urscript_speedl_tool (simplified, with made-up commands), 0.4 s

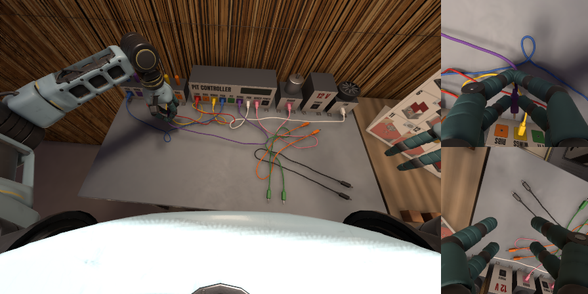R 421 329 145, 0 100 0, -95 0 -30, 40, tips 18 -28 131, 19 28 131, -19 28 131, -19 -29 131. L -187 458 359, 1 100 -4, -99 0 -12, 0, tips 18 4 130, 19 -5 132, -19 -10 130, -19 11 130. Base. Head 0 63. Camera 543, 0 89 45, 100 0 0

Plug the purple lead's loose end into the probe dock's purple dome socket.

right: speedl(in_tool([0.000, 0.001, 0.000, 0.00, 0.00, 0.00]), a=5)
right: rq_move(163)
right: set_thumb([0.000, 0.000, 0.000])
right: set_index([0.000, 0.000, 0.000])
right: set_middle([0.000, 0.000, 0.000])
right: set_ring([0.000, 0.000, 0.000])
left: speedl(in_tool([-0.096, 0.212, -0.002, -0.02, -0.04, 0.31]), a=5)
left: rq_move(255)
left: set_thumb([0.000, 0.000, 0.000])
left: set_index([0.000, 0.000, 0.000])
left: set_middle([0.000, 0.000, 0.000])
left: set_ring([0.000, 0.000, 0.000])
set_base([0.000, 0.000, 0.000])
set_head([0.00, 0.00])
